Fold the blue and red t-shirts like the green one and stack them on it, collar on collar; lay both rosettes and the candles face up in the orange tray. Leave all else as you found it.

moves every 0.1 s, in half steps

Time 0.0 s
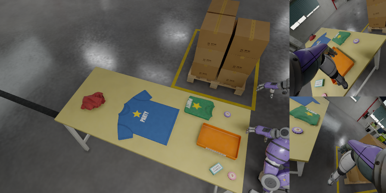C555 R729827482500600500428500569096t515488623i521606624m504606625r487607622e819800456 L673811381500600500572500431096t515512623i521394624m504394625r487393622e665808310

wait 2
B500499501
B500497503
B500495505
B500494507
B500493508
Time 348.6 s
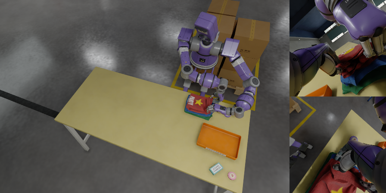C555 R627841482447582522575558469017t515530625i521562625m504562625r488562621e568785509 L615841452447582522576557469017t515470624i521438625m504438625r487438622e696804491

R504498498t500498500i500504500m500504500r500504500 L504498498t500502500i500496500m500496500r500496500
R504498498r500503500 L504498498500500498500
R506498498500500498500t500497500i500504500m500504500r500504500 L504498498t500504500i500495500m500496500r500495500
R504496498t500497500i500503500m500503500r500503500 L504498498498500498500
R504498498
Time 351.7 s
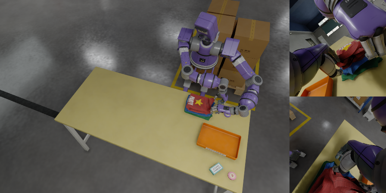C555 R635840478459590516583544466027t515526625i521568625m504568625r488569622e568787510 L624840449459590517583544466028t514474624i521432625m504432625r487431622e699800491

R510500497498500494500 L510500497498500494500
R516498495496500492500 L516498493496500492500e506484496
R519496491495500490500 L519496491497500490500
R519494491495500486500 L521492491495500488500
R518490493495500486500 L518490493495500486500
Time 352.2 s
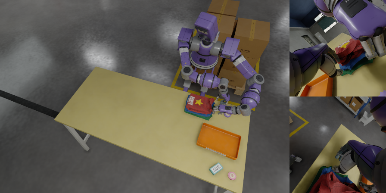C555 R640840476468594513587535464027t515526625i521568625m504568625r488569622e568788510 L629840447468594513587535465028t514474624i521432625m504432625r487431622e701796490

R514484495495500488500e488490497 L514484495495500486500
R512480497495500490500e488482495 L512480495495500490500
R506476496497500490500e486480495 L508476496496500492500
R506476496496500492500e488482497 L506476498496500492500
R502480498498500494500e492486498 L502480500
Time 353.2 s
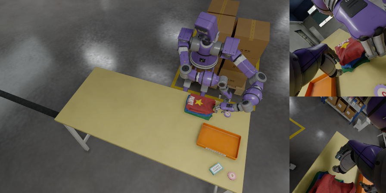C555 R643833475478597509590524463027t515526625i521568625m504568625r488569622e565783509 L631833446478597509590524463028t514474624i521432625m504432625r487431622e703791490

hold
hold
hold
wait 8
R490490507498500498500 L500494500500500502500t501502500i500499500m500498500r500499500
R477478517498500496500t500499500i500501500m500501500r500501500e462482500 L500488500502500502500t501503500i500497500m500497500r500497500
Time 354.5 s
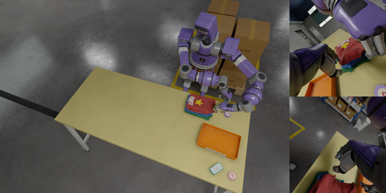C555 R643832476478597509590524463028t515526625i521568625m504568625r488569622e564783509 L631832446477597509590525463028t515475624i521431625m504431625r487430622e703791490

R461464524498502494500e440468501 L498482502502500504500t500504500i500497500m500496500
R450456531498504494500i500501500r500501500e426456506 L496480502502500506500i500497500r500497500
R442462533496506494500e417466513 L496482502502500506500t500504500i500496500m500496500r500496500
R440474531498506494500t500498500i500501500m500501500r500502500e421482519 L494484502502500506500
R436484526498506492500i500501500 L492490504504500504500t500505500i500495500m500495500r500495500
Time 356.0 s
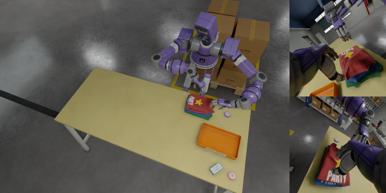C555 R592820494496600503581505442043t515518625i521576625m504576626r488577622e507778538 L623825452466593514586537465064t515493624i521413625m504413625r488413622e704792491

R433500514498510498500 L485500515t500502500i500499500m500499500r500498500
R433502512500512498500t500497500i500502500m500502500r500502500e460496564 L485500515502500504500t500507500i500494500m500494500r500493500
R431504510500512498500r500502500e462494566 L485500517t500502500i500498500m500498500r500498500
R429506510498512498500t500497500i500503500m500503500r500503500e466494568 L485502519502500504500t500507500i500493500m500493500r500494500
R429508508498512498500t500498500 L485502521t500502500i500498500m500498500r500498500e506498504
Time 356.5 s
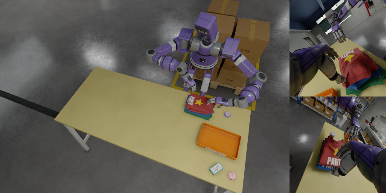C555 R574821497498600502575502434050t515514625i521579625m504579626r487580622e497777555 L619825457463592515585540466077t515499624i521407625m504407625r488407622e705793492

R432506506498512498500t500498500i500502500m500502500r500502500 L487500521502500502500t500507500i500493500m500493500r500493500e506496504
R432506504500512500500t500498500i500502500m500502500r500502500 L485502521502500504500t501502500i500498500m500497500r500497500e506498504
R432510504500512500500t500498500i500502500m500502500r500502500 L485504523t501506500i500496501m500493500r500494500
R432510502498512500500t500498500i500502500r500502500 L485502523t500503500i500497500m500497500r500497500
R432512500498512500500t500498500i500502500m500502500r500502500 L485504525500500502500t500506499i500495499m500494500r500494500
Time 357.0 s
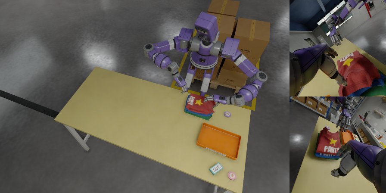C555 R556823498499600500568501426056t515512625i521582625m504582626r487583622e492777571 L615826462461591516584542466094t515508624i521399626m504399625r487399622e706792493

R436512498500512500500t500498500i500502500m500502500r500502500 L485506525502500504500t500503499m500497500r500497500
R446510499500510500500 L489504521t500504499i500493498m500495500r500496499
R462506500500508500500 L491502516
R478504499
R494502500500502500500 Lr500499500
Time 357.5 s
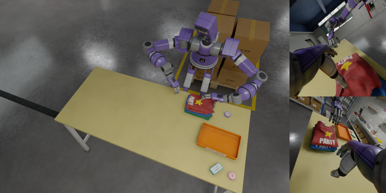C555 R544825498500600500562500421059t515510625i521584625m504584626r487584622e491777579 L612827467460590516583544466096t515512623i521394624m504393626r487394621e707793494

hold
hold
hold
Lt517492502i501493497m500497499
Lt548461497i502482491m500485497r499493498
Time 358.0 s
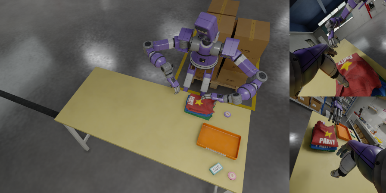C555 R544825498500600500561500421059t515510625i521584625m504584626r487584622e491777579 L612827467459590516583544466096t526508625i522391623m504391625r487393621e707793494

Lt559431480i504470480m501473492r498481492
Lt536413460i505471477m501464482r497474487
Lt494421455r496473481
Lt478450470i502491491m500486489
Lt484479487m500494494r498490490
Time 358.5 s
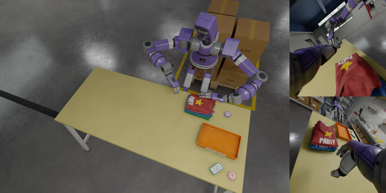C555 R544825498500600500561500421059t515510625i521584625m504584626r487584622e491777579 L612827467460590516583544466029t562400576i526360602m504351606r483358601e707793494

Lt491493496i500496496m500495496
L500502500i500497496
L496514500500500502500i500497496m500498498
L492528498502500504500
L490544493502500504500i500499499
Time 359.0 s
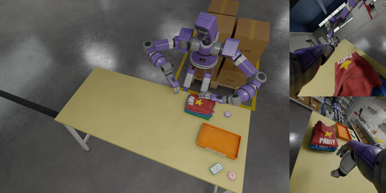C555 R544825498500600500561500421059t515510625i521584625m504584626r487584622e491777579 L611830467458589517583546467029t556396574i527356597m504347602r482355598e706795494

L488558491502500504500
L488566493502500504500
L492568496502500504500
L496570498
L496566498e484524501
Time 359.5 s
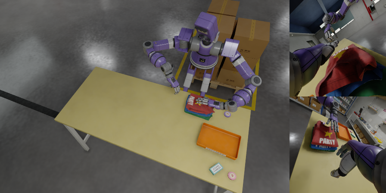C555 R544825498500600500561500421059t515510625i521584625m504584626r487584622e491777579 L609848466455587519581549467029t556396574i527356597m504347602r482355598e701804495

L498552500
L500538500
L500524500
L500514500
L500512500
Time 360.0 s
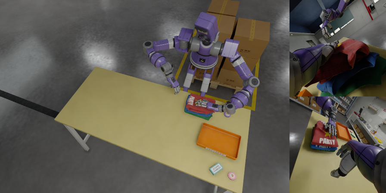C555 R544825498500600500561500421059t515510625i521584625m504584626r487584622e491777579 L608856466455587518581548467029t556396574i527356597m504347602r482355598e699808495

L500514500
L500516500
L500518500
L500518500
L500516500
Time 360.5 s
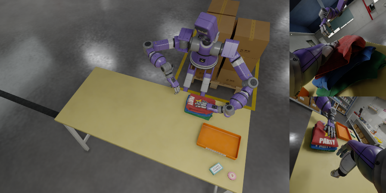C555 R544825498500600500561500421059t515510625i521584625m504584626r487584622e491777579 L608860466455587518581548467029t556396574i527356597m504347602r482355598e697810496

L500514500
L500510500
hold
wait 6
L500506500
L500512500
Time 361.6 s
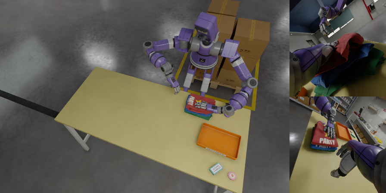C555 R544825498500600500561500421059t515510625i521584625m504584626r487584622e491777579 L609862466455588518581548467029t556396574i527356597m504347602r482355598e697811496

L500514500
L500512500
L500508500
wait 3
Lt499500501
L500498500
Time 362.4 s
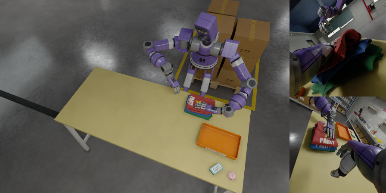C555 R544825498500600500561500421059t515510625i521584625m504584626r487584622e491777579 L609864466455587518581548467029t556396574i527356597m504347602r482355598e696812496

L500488500
L500476500t501501500
L500464500
L502458504t500500499e516476497
L505460514e524474501
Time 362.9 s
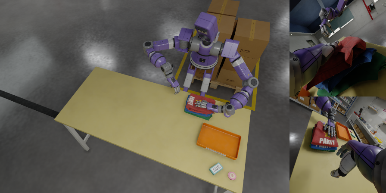C555 R544825498500600500561500421059t515510625i521584625m504584626r487584622e491777579 L609857466455588518581548467030t556397574i527356597m504347602r482355598e698809496

L506470526e528480508
L510482537e531486514
L512492539e531488518
L514506541e525492519
L512516537
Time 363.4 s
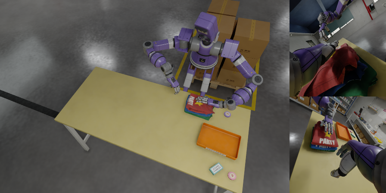C555 R544825498500600500561500421059t515510625i521584625m504584626r487584622e491777579 L611854475455588518581548467030t555396574i527356597m504347602r482355598e706805499

L508518527
L503516516
L502512506
L500512502
L500514500
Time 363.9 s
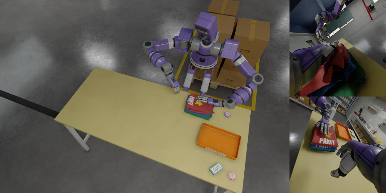C555 R544825498500600500561500421059t515510625i521584625m504584626r487584622e491776579 L612857479455588518581548467030t555396574i527356597m504347602r482355598e707805502

L500518500
L500518500
L500518500
L500518498
L500516500
